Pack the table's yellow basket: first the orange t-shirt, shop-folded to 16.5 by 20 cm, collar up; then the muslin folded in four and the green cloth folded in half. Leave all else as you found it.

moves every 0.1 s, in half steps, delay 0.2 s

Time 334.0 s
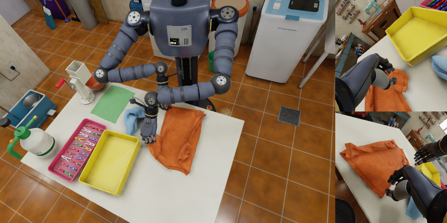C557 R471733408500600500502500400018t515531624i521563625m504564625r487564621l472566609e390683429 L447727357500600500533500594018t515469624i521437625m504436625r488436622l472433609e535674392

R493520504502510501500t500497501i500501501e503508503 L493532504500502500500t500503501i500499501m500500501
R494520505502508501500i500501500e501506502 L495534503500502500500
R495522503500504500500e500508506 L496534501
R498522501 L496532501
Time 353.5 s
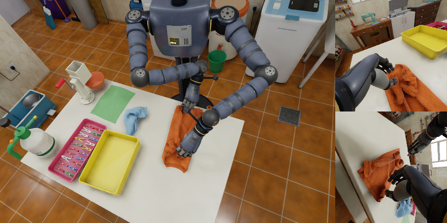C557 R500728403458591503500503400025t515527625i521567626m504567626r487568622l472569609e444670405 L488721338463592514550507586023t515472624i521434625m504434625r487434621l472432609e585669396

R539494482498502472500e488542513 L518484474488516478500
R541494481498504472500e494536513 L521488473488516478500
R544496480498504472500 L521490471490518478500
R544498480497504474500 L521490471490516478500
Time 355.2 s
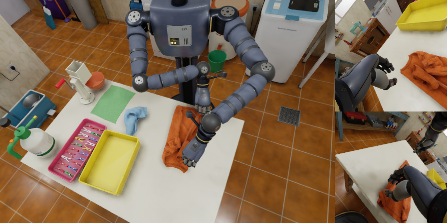C557 R522726393499600500496500400025t515527625i521567626m504567626r487568622l472569609e444682409 L499716324500600500573500569023t515472624i521434625m504434625r487434621l472432609e578661391

R525510508500502500500
R529516507500502500500
R531520507498504499500
R527526506e527532521
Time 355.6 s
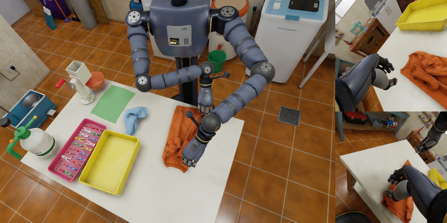C557 R527729395500600500494500400025t515527625i521567626m504567626r487568622l472569609e449683410 L499716324500600500573500569023t515472624i521434625m504434625r487434621l472432609e578661391

R522530504501502498500e520536523
R513536504e512538522
R508538502e507540525
R504540501e502544528
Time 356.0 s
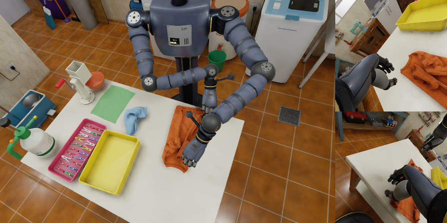C557 R532735396501600500492500400025t515527625i521567626m504567626r487568622l472569609e453690415 L499716324500600500573500569023t515472624i521434625m504434625r487434621l472432609e578661391

R497536503e496540526
R483524507e485528516
R469510512
R463496512
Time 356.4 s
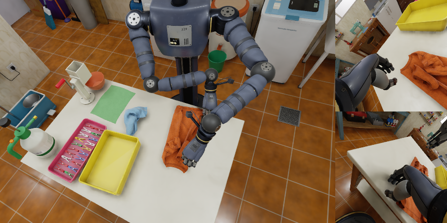C557 R532742396501600500492500400025t515527625i521567626m504567626r487568622l472569609e452698420 L499716324500600500573500569023t515472624i521434625m504434625r487434621l472432609e578661391

R463488512
R465482510
R465484510
R464488510
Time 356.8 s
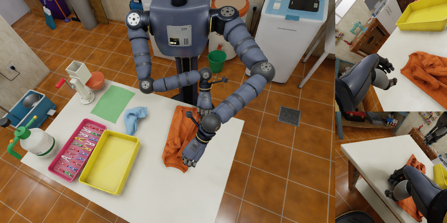C557 R524740399501600500492500400025t515527625i521567626m504567626r487568622l472569609e445699419 L499716324500600500573500569023t515472624i521434625m504434625r487434621l472432609e578661391

R461494511e466496496
R461498511e465488491
R461500511e464488493
R463502512
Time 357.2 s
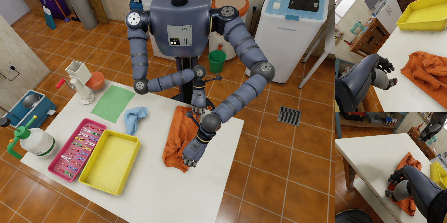C557 R516739401501600500492500400025t515527625i521567626m504567626r487568622l472569609e437698419 L499716324500600500573500569023t515472624i521434625m504434625r487434621l472432609e578661391

R462506514
R462508514
R463508512
R466508509
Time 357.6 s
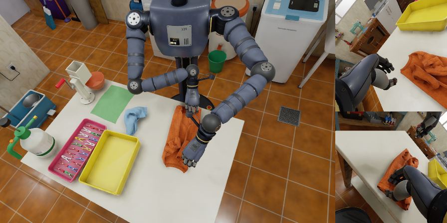C557 R508740404501600500492500400025t515527625i521567626m504567626r487568622l472569609e429698420 L499716324500600500573500569023t515472624i521434625m504434625r487434621l472432609e578661391

R470506508
R477504508
R486504506
R493502502
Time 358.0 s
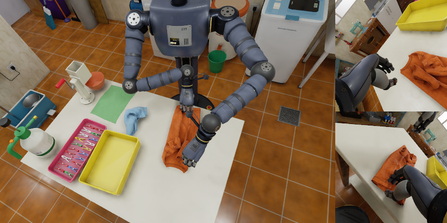C557 R501741406501600500492500400025t515527625i521567626m504567626r487568622l472569609e422699421 L499716324500600500573500569023t515472624i521434625m504434625r487434621l472432609e578661391

hold
hold
hold
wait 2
R499486502499500502500t500502500i500498500m500498500r500498500l500498500e503490490 Lt500497499r500501500l500501500
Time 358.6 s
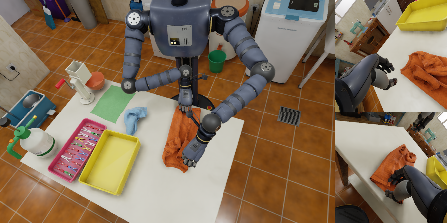C557 R500741406501600500492500400025t515527625i521567626m504567626r487568622l472569609e422699422 L499716324500600500573500569023t515472624i521434625m504434625r487434621l472432609e578661391

R498472501e504484487 Lt501493499i500502500m500502500
R492454498 Lt500498500i500500501m500501500
R485444493499498502500 Lt501495499i500502500m500501500
R472440477499494502500 Lt500504501i500501500
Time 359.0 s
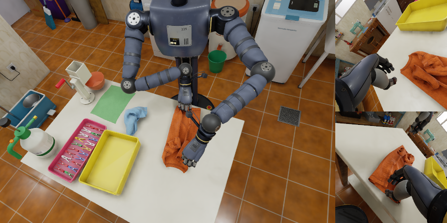C557 R499736406500600500492500400021t515529625i521565626m504565626r487566622l472567609e422696420 L499716324500600500573500569018t515468624i521435625m504435625r487434621l472433609e578661391

R460442461500492500500 L498502499i500501500
R452452446500490500500e435452493 L496504499
R450464437500486500500 L496504499
R453478427500486500500 L496504499
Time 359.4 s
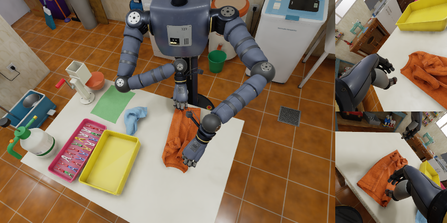C557 R492724398500600500498500400021t515529625i521565626m504565626r487566622l472567609e413688418 L499716324500600500573500569020t515471625i521436626m504435625r487434621l472433609e578661391

R456490424500488500500 L497504497
R459498423500488500500 L497506497500502500500
R459498421498488499500e457472512 L495506494500504500500
R460500419498488499500e466472509 L494506494500506500500
